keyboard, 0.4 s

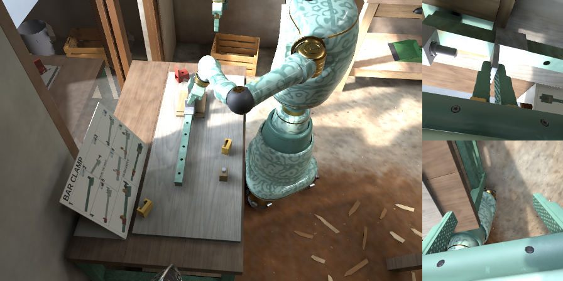R 36 973 1533, -1 100 0, 9 0 100, 110. L -87 1052 1052, -41 91 3, -6 0 -100, 8. Base. Camera 1171, 0 79 62, 100 0 0

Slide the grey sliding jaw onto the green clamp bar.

L> d3 r1 w37 x8
